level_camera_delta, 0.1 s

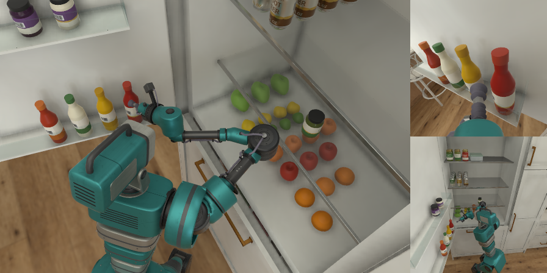R -242 892 735, -79 24 56, 58 0 82, 40. Camera 971, 1 83 56, 100 -1 0

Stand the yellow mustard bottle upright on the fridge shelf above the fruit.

R459502497491502488500
